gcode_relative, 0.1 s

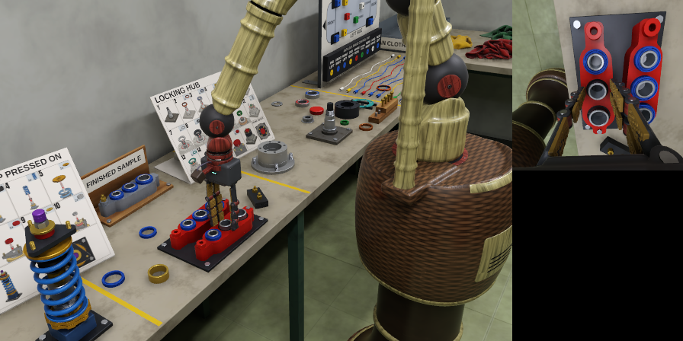R 333 436 65, 0 1 -100, 97 25 0, 45. Base. Camera -576 1042 799, 69 -54 -48, -64 -77 -5

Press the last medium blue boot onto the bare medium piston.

G91 G1 X-0.1 Y-0.6 Z6.9
